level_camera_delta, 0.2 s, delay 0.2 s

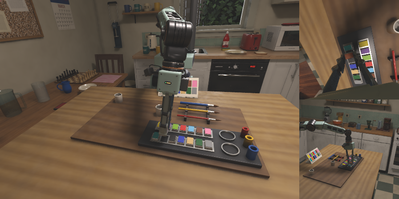R 37 306 407, -13 98 -17, 30 20 93, 31. Base. Camera 383, -2 45 89, 100 4 0

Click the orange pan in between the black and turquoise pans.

R500505499500499499471 B500500500
